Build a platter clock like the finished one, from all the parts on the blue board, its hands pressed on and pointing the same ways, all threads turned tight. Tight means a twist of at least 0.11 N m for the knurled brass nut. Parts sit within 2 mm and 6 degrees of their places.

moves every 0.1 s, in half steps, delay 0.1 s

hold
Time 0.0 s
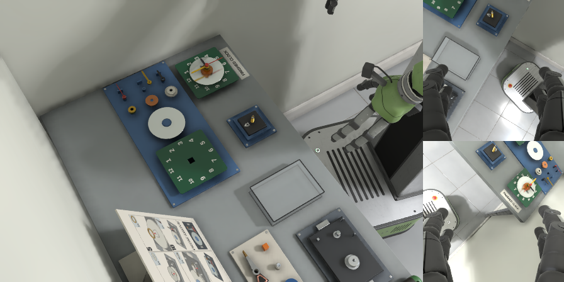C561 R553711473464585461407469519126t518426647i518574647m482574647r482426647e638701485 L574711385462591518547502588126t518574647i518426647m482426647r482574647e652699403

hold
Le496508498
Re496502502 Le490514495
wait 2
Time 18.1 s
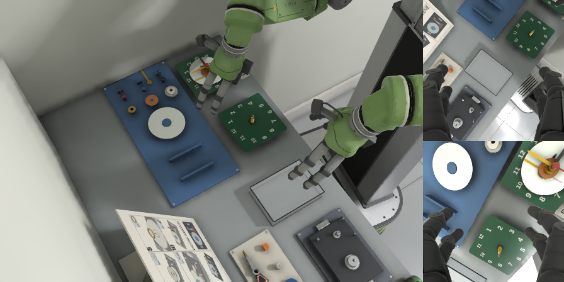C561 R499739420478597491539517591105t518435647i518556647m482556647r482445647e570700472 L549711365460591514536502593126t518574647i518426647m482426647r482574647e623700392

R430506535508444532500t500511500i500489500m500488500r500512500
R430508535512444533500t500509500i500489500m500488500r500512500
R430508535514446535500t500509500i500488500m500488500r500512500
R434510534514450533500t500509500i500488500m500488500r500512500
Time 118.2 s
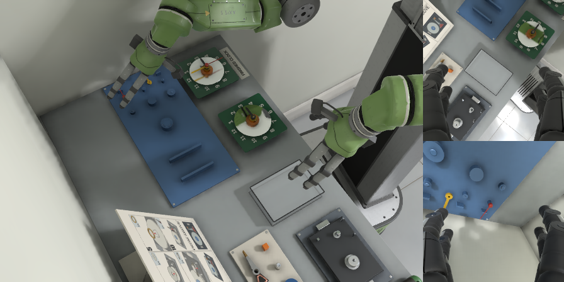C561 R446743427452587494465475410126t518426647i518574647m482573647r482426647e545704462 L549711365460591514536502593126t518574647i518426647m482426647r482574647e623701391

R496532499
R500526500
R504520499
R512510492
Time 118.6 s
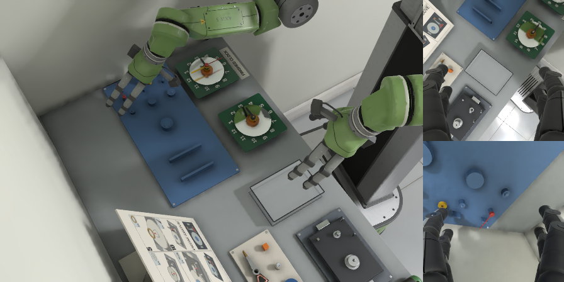C561 R444751426452587495465475410126t518426647i518574647m482573647r482426647e545705462 L548711364461591514536502593126t518574647i518426647m482426647r482574647e623701391

R520506483
R523504476
R523504474
R523504474t502502501
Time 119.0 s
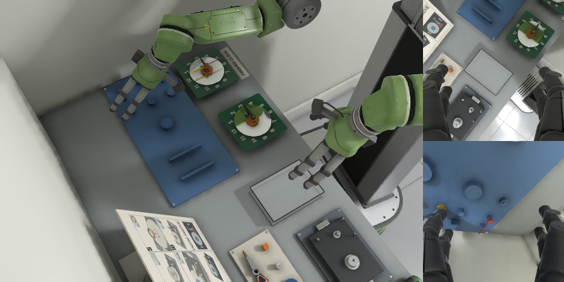C561 R447752423452587495465475410126t517425646i518574647m482573647r482426647e546705461 L549711365460591514536502593126t518574647i518426647m482426647r482574647e623701391

R522504472
R521504474t502503501
R521504474
R521504474
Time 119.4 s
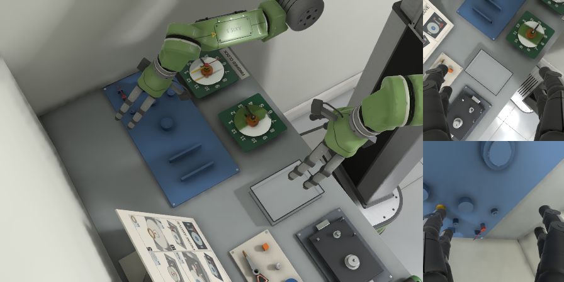C561 R451752417452587495465476410126t518424646i518574647m482573647r482426647e547705459 L549711365460591514536502593126t518574647i518426647m482426647r482574647e623701391

R523504474t502503502
R527504477
R529504479
R531504486t502503501
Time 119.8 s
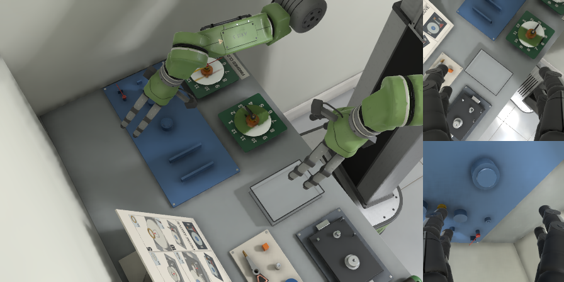C561 R455752412452587495465476410126t518425647i518574647m482573647r482426647e549705458 L549711364460591514536502593126t518574647i518426647m482426647r482574647e623701391

R530504492
R519500498t502503500
R508494500t502502500
R504482501
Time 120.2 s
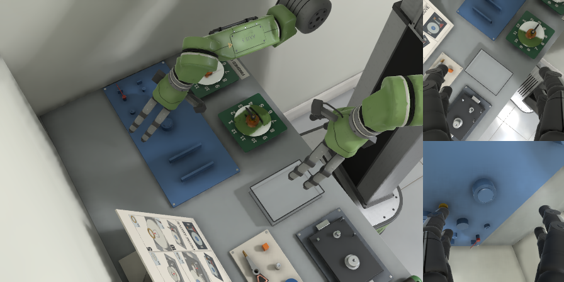C561 R460751409452587495465476410126t519428647i518574647m482573647r482426647e552706458 L549711364460591514536502593126t518574647i518426647m482426647r482574647e623701391

R502474500t500499500
R502482502t498498499
Rt498498499
hold
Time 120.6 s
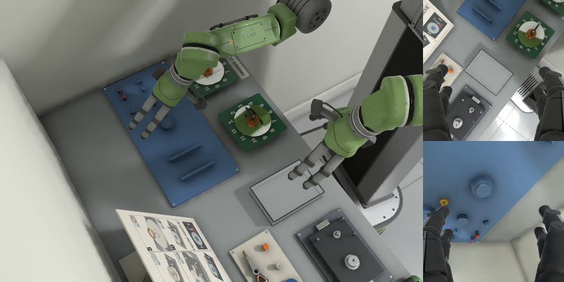C561 R461748409452587494465475410126t520428647i518574647m482573647r482426647e552706459 L549711364460591514536502593126t518574647i518426647m482426647r482574647e623701391

R502498500t500499500
R502498500500502498500t500503500i500497500m500498500r500503500
R505500505496508491500t500509500i500491500m500492500r500509500
R509502514487516481500t500512500i500488500m500489500r500512500
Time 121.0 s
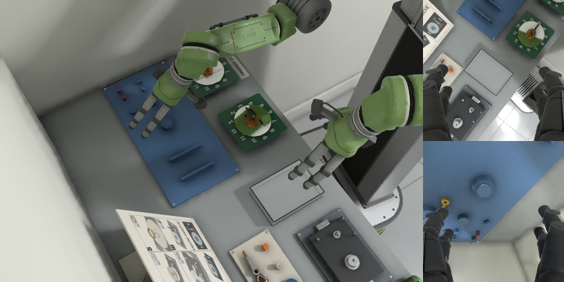C561 R461748410453588495463475410126t519428647i518572647m482572647r482428647e552706458 L549711364460591514536502593126t518574647i518426647m482426647r482574647e623701391

R516504521481526470500t500510500i500489500m500490500r500511500
R521504529479534461500t500507500i500490499m500490499r500510499
R523506531478538455500t500506500i500489500m500490500r500511500
R523508531481540451500t500505500i500489500m500490500r500511500
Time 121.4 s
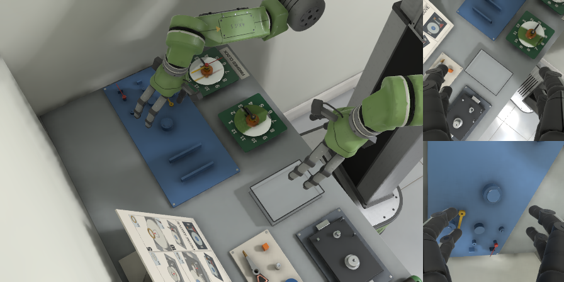C561 R465749414473596490440475424101t519441647i518558647m482558647r482442647e548705459 L549711364460591514536502593126t518574647i518426647m482426647r482574647e623701391

R523506529487540453500t500506500i500488500m500489500r500512500
R521506527490536457500t500506500i500489497m500489499r500511497
R516504521492528466500t500508500i500489492m500489495r500511492
R511502514496518477500t500508500i500488486m500488489r500512486
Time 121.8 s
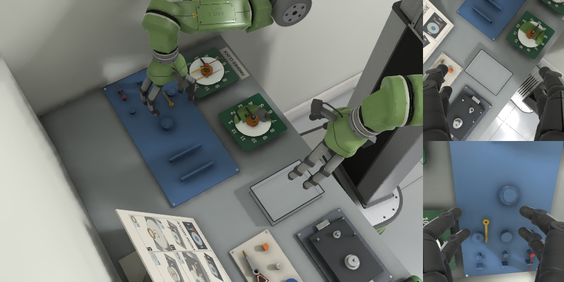C561 R470751420502599483416493447079t519448647i518544645m482545646r482456645e540702460 L548711364460591514536502593126t518574647i518426647m482426647r482574647e623701391

R508502510498510487500t500509497i500488487m500488485r500512487
R505500505499504494500t500509493i500489491m500490488r500511491
R502500502500502498500t500509490i500490496m500490493r500510496
Rt500511487i500491499m500490498r500509499
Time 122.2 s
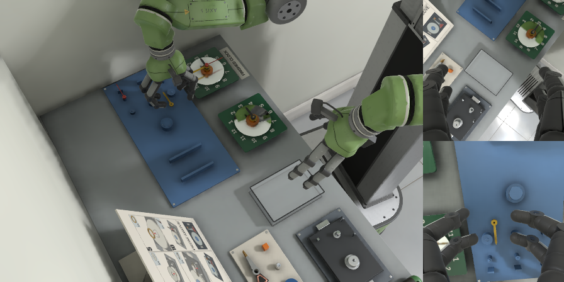C561 R472751421510598481412500453053t519460642i518529631m482530632r482471631e537701461 L549711365460591514536502593126t518574647i518426647m482426647r482574647e623701392

R502500500t500510490i500495500m500493500r500505500
Rt500508494i500495500m500495500r500505500
Rt500507498i500496500m500495500r500504500
Rt500507500
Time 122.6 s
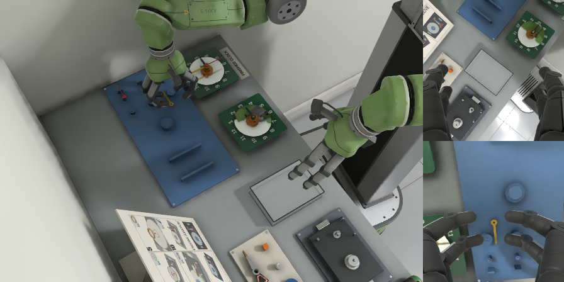C561 R471752421509598481412500453034t519472631i518522631m482522631r482478631e537701460 L549711365460591514536502593126t518574647i518426647m482426647r482574647e623701391

Rt500506500
Rt500505500m500499500
R502502498t500500499i500499500m500499500r500501500
R503520494500506500500t500503498i500492497m500493497r500508497
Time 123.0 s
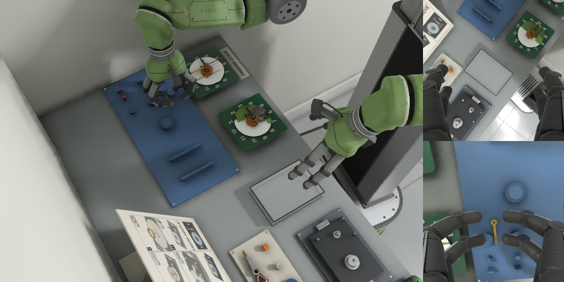C561 R471752421509598481412500453024t519479631i518519631m482519631r482481631e537701460 L549711365460591514536502593126t518574647i518426647m482426647r482574647e623701391

R504538489500512500500t500502500i500500499m500501500r500500499
R504544489500510500500i500501500m500501500r500499500
R503538494500506500500
R502522498i500502501r500498501
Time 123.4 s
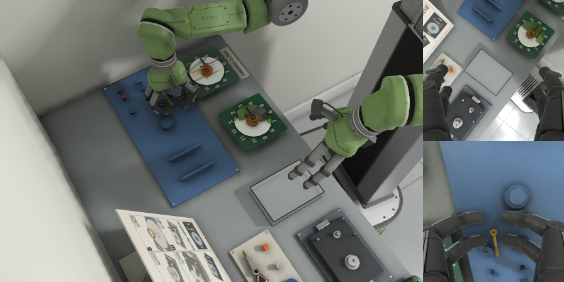C561 R472760419509598481409501459020t519481631i518518630m482518630r482482630e538702460 L549711365460591514536502593126t518574647i518426647m482426647r482574647e623701391

hold
hold
hold
R502500500t500506499i500495500m500496500r500505500
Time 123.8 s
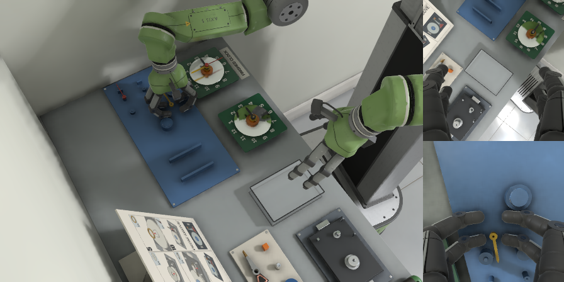C561 R472762419509598481409500460021t519481631i518519630m482518630r482481630e538702460 L549711365460591514536502593126t518574647i518426647m482426647r482574647e623701391

R502502500t500506499
Rt500505500m500496500
Rt500503500i500495500m500496500r500505500
Ri500495500m500496500r500505500
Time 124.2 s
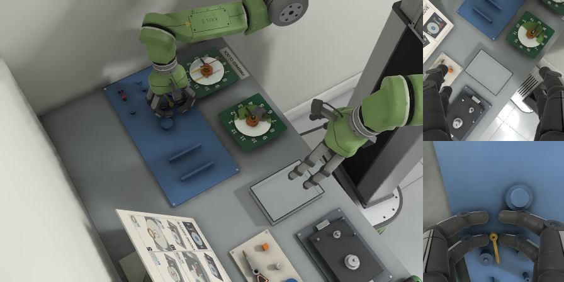C561 R472762419509598481409500460011t519487630i518514630m482515630r482486630e538702460 L549711365460591514536502593126t518574647i518426647m482426647r482574647e623701391

Rt500503500i500495500m500496500r500505500
Rt500503500i500495500m500496500r500505500
Rt500503500i500495500m500501500r500499500
Rt500504500i500495500r500500499
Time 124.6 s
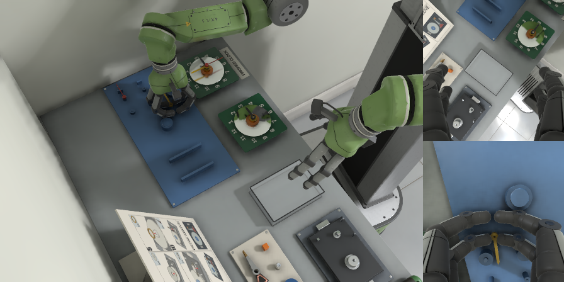C561 R472762419508598481409500460002t519490630i518508631m482512631r482489631e538702460 L549711365460591514536502593126t518574647i518426647m482426647r482574647e623701391

Rt500504500
Rt500504500
Rt500500499m500498499r500502499
Rt500500499i500496498m500496499r500503499
hold
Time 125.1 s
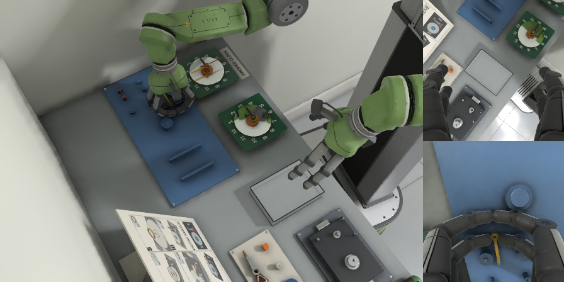C561 R472762419509598481409500460000t519493631i518506631m482513630r482489630e538702460 L549711365460591514536502593126t518574647i518426647m482426647r482574647e623701391

R502492500t500502499r500504499
R502486500
R500474500i500497498
R500468500
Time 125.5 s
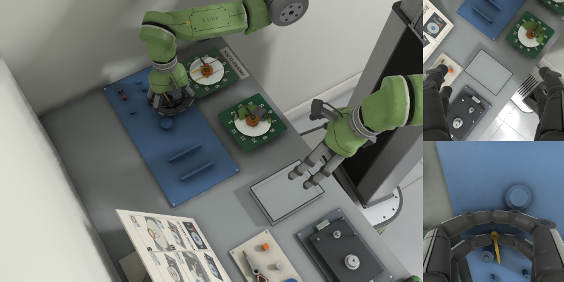C561 R472760419509598481409500460000t519492631i518505631m482512631r482490631e538702460 L549711365460591514536502593126t518574647i518426647m482426647r482574647e623701391

R502478500r500503498
hold
hold
hold
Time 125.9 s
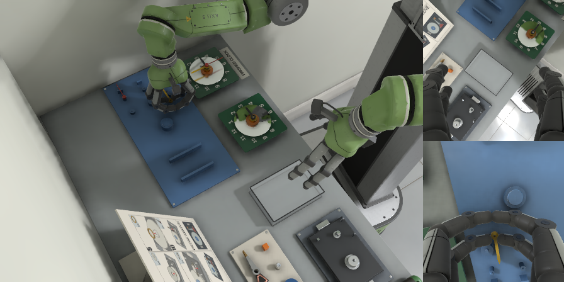C561 R472756419508598481409500460000t519492631i518505631m482513631r482490631e538701460 L549711365460591514536502593126t518574647i518426647m482426647r482574647e623701391

hold
R502480500500488502500
R502460500501474504500
R513446498503458505500
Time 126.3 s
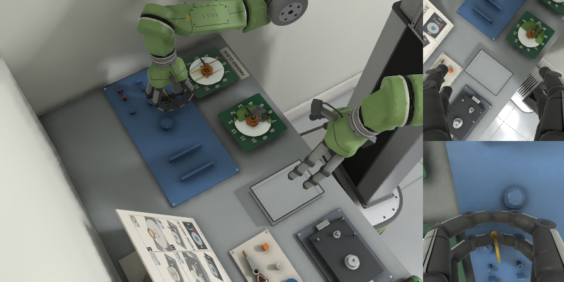C561 R472754419509598482411499454000t519492631i518505631m482513631r482490630e538701460 L549711365461591514536502593126t518574647i518426647m482426647r482574647e623701391

R527444495505446505500
R553462492505438505500t500501499
R580486487506436503500
R592498487506436501500
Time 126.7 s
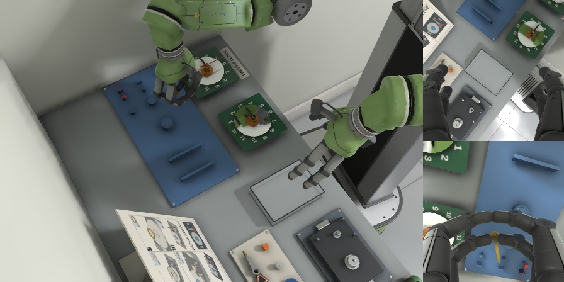C561 R480745418510599489437498423000t519492631i518505631m482513631r482490630e540700458 L548711365461591514536502593126t518574647i518426647m482426647r482574647e623701391

R594500486504436501500
R594504486502438498500
R592504485503438496500
R592504485503436494500
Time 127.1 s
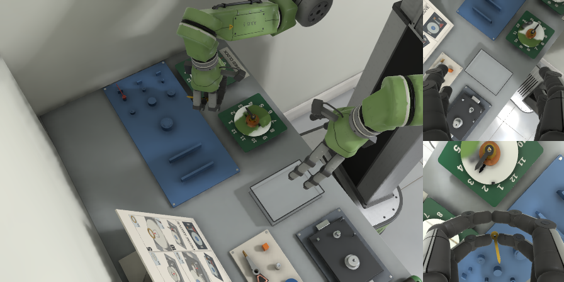C561 R500745415513599497479500402000t519492630i518505631m482513631r482490630e552702460 L549711364460591514536502593126t518574647i518426647m482426647r482574647e623701391

R592504487503438494500
R590502489501440494500
R582502489501446494500
R561506491501460494500i500498498
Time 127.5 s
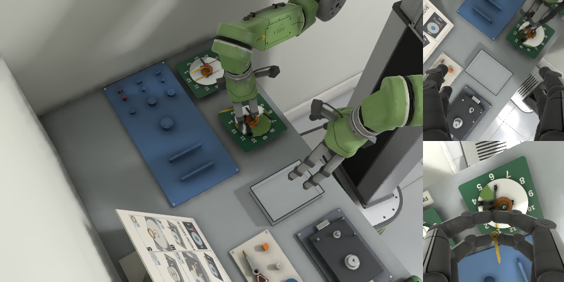C561 R520745412515599505525501403000t519492630i518505631m482513631r482490630e561700463 L549711364461591514536502593126t518574647i518426647m482426647r482574647e623701391

R538510495501474496500
R519510498499488496500
R506508499498496498500
R500504500
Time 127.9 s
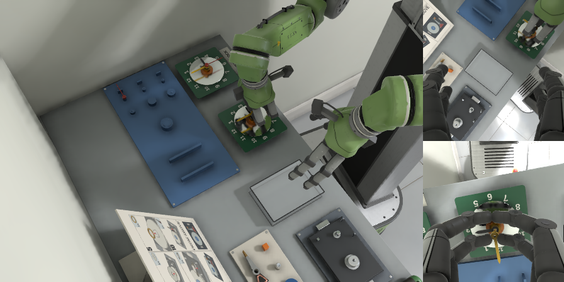C561 R527748411517598509541501409000t519492630i518505630m482513631r482490630e564700464 L549711364460591514536502593126t518574647i518426647m482426647r482574647e623701391

hold
hold
hold
R502506502
R502512502
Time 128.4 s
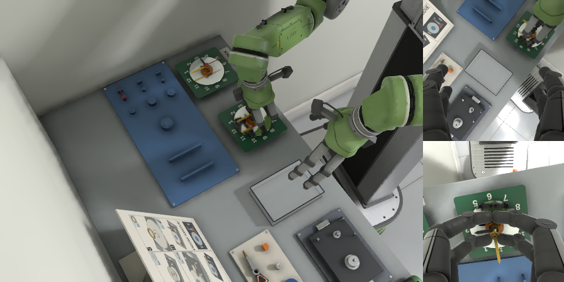C561 R527748411517598508541501409000t519492630i518505630m482513631r482490630e564700464 L549711364460591514536502593126t518574647i518426647m482426647r482574647e623701391

R502512502
R502510502500498500500e502500502
R502506500e502496502
hold
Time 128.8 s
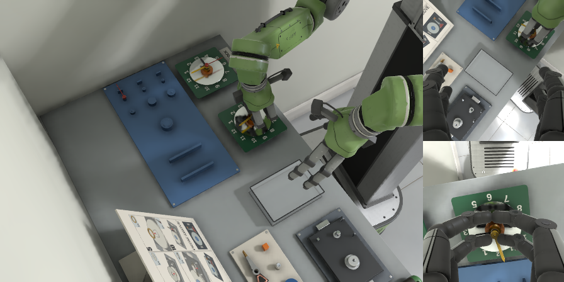C561 R527751411517598509542501409000t519492630i518505630m482512631r482490630e565701465 L549711364460591514536502593126t518574647i518426647m482426647r482574647e623701391

R502500502
hold
hold
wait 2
R502502502
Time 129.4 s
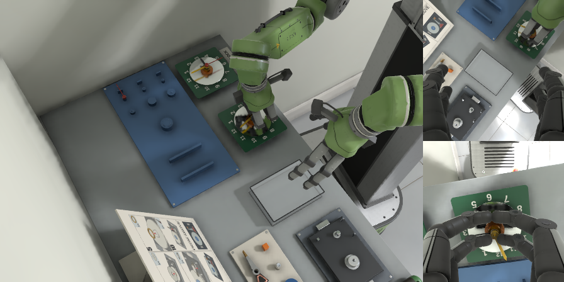C561 R527751411517598509542501409000t519492630i518505630m482512631r482490630e565701465 L549711364460591514536502593126t518574647i518426647m482426647r482574647e623701391

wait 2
R502500500
Rt500498500i500501500m500499499r500500499
Rt500493500i500508500m500503499r500496500
Rt500490500i500513500m500505500r500493500
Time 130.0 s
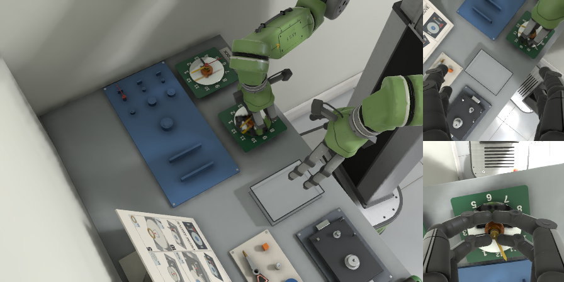C561 R527751411517598509542501409000t519491630i518506630m482512630r482490630e565701465 L549711364460591514536502593126t518574647i518426647m482426647r482574647e623701391

R502500502497490504500r500493501e509494508 Le500502500
R501500504492478509500
R501500506489470512500t500499500i500502500
R501500506487466514500
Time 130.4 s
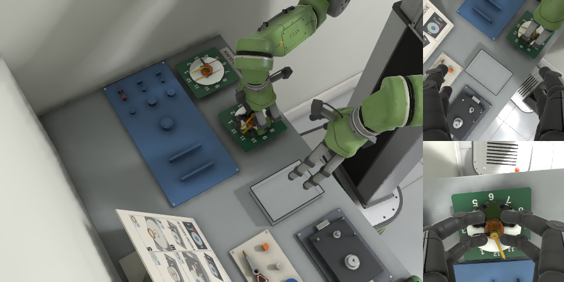C561 R527751412512599507551500414020t519482630i518517630m482517630r482483630e566701466 L549711364460591514536502593126t518574647i518426647m482426647r482574647e623701391

R501502504489466512500t500501500
R501502504491470513500
R500500502494478509500
R500500502497486506500
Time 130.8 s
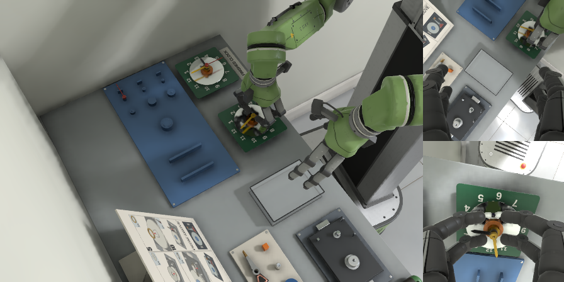C561 R526752412502600501570499429019t519483630i518517630m482517630r482483630e570702472 L549711365460591514536502593126t518574647i518426647m482426647r482574647e623701391

R500500502497492504500
hold
hold
hold
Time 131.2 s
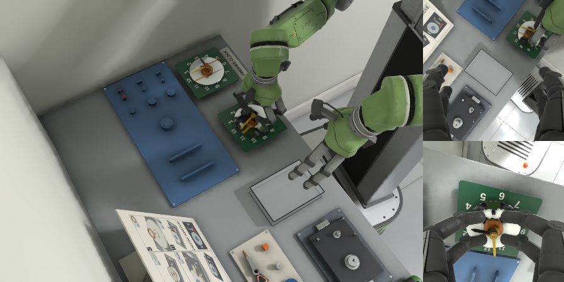C561 R526752412500600500574500432019t519483630i518517630m482517630r482483630e572702473 L549711364460591514536502593126t518574647i518426647m482426647r482574647e623701391

Rt500505500i500495500m500495500r500505500
hold
Rr500505500
Rt500503500i500495500m500495500r500505500
Rt500503500i500495500m500495500r500505500
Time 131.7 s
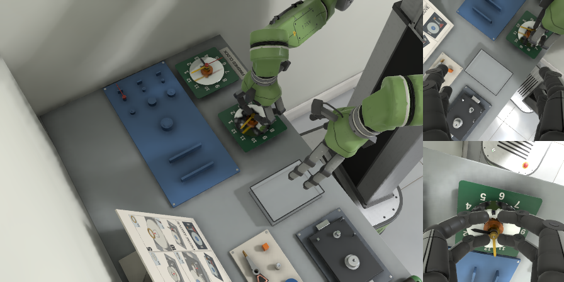C561 R526752412500600500574500432009t519487630i518513630m482512630r482488630e572702473 L549711364460591514536502593126t518574647i518426647m482426647r482574647e623701391

Rt500503500m500495500r500505500
Rt500503500i500495500m500500499r500500499
Rt500504500i500495500m500500499r500500499
Rt500504500
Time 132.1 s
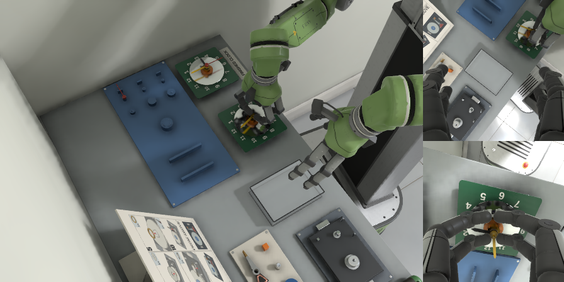C561 R526752412500600500574500432000t519491630i518507630m482511631r482489631e572702473 L549711365460591514536502593126t518574647i518426647m482426647r482574647e623701391

Rt500504500
Rt500500499i500498499m500497499r500503499
Rt500500498i500497497m500496498r500504498
Rt500501498i500496497m500495498r500505498
Ri500496498
hold
R502500500500510500500
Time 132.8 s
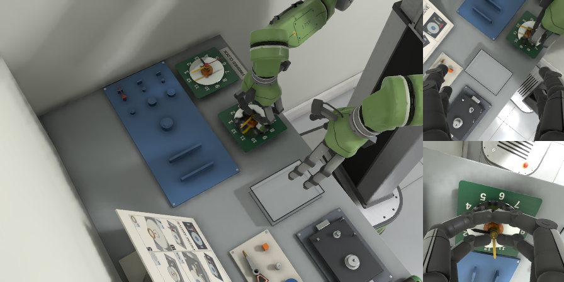C561 R526752412500600500574500432000t519492630i518505630m482511631r482489631e572702473 L549711364460591514536502593126t518574647i518426647m482426647r482574647e623701391

R505500497500530500500
R505500497500538500500
R505500497500536500500
R502500498500526500500
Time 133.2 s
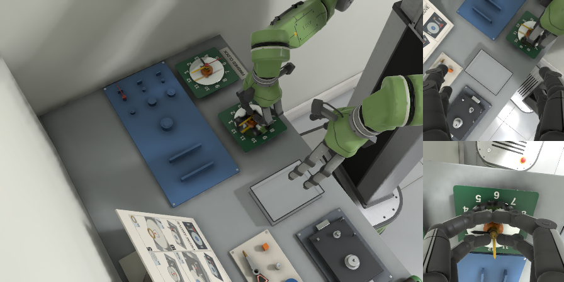C561 R527752412500600500561500421000t519492630i518505630m482511631r482489631e572703473 L549711365460591514536502593126t518574647i518426647m482426647r482574647e623701391

hold
R502500500
hold
hold
Ri500498499
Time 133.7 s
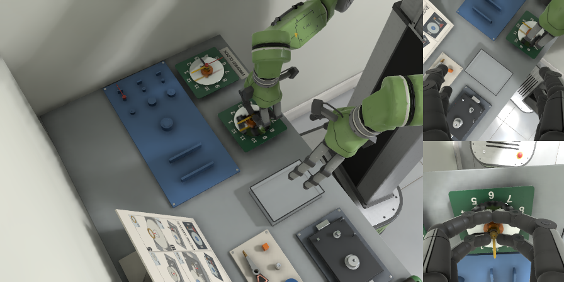C561 R527752411500600500551500414000t519492630i518505630m482511631r482489631e571703473 L549711364460591514536502593126t518574647i518426647m482426647r482574647e623701391

Rt500501499
R502504502
R500506502500498500500
R500508502
R502510502
R502512502
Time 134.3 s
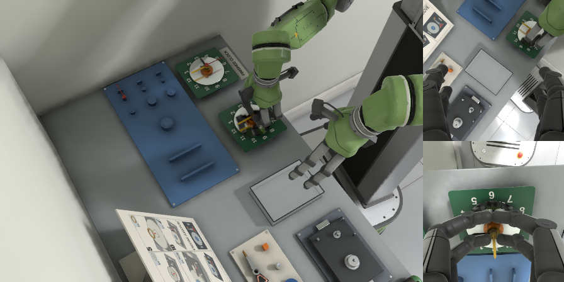C561 R527752411499600499552500415000t519492630i518505630m482511630r482489630e571703473 L549711365460591514536502593126t518574647i518426647m482426647r482574647e623701391

R502514502
R502514502
R502514502
hold
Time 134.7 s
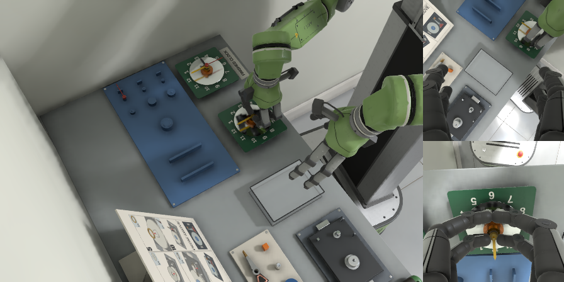C561 R527753411499600499552500415000t519492630i518505630m482511629r482488629e572704473 L549711365460591514536502593126t518574647i518426647m482426647r482574647e623701391

R502510502
R502502502
R502500502
hold
hold
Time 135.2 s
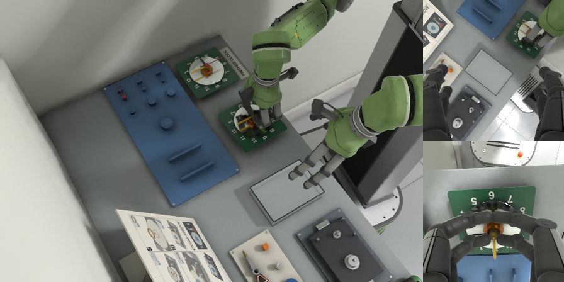C561 R527752411499600499552500415000t519492630i518505630m482511630r482488630e572704473 L549711364460591514536502593126t518574647i518426647m482426647r482574647e623701391

R502502500
hold
Rt500500499i500499499m500497499r500504499
R502500502t500496500i500505500m500501499r500500499
Rt500491501i500512500m500506500r500495500
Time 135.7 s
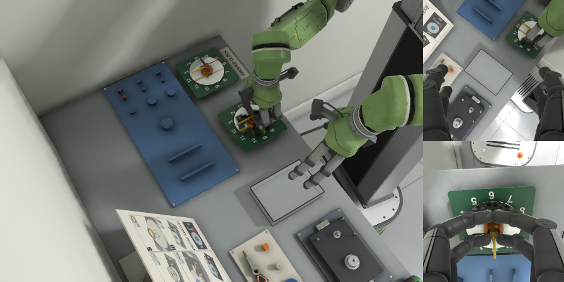C561 R527752411499600500552500415000t519492630i518505630m482511630r482488630e571703473 L549711365460591514536502593126t518574647i518426647m482426647r482574647e623701391

Rt500490501i500513500m500507500r500493500
R502486500i500510501r500493501
R500462500t500497500
R491450502500506502500
